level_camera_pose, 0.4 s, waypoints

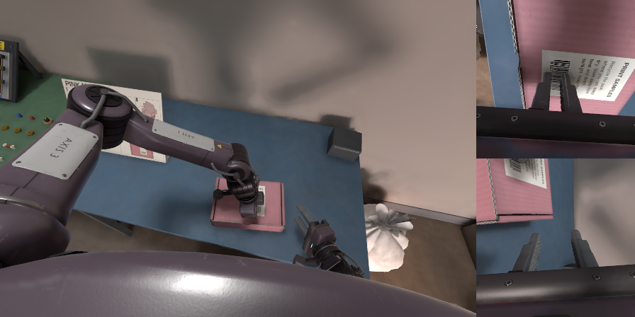R 190 644 206, -27 40 88, 4 -91 42, 40. L 54 709 247, 21 98 -2, 9 0 100, 12. Base. Head 7 57. Camera 1578, 0 84 54, 100 0 0
R547661301473540588504409542040 L513677312521598498509500600012 B500500500 E500500

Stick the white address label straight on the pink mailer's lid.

R547661302 L513676312521598498509500600012 E501500
